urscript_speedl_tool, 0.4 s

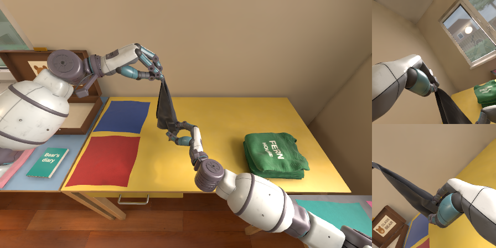R -56 524 433, -85 19 50, 50 -1 86, 27, tips 21 34 153, 30 81 154, 6 82 154. L -96 281 476, 73 64 24, -61 77 -20, 0, tips 18 -54 152, 31 -62 155, 5 -60 153. Base. Head 0 48. Camera 1422, 0 74 67, 100 0 0

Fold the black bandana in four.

speedl(in_tool([0.000, 0.006, 0.000, 0.00, 0.00, 0.00]), a=5) # right
rq_move(216) # right
set_thumb([0.000, 0.011, 0.000]) # right
set_index([0.000, -0.009, 0.000]) # right
set_middle([0.000, -0.013, 0.000]) # right
speedl(in_tool([0.000, 0.000, 0.000, 0.00, 0.00, 0.00]), a=5) # left
rq_move(255) # left
set_thumb([0.000, 0.000, 0.000]) # left
set_index([0.000, 0.000, 0.000]) # left
set_middle([0.000, 0.000, 0.000]) # left
set_base([0.000, 0.000, 0.000])
set_head([0.00, 0.00])
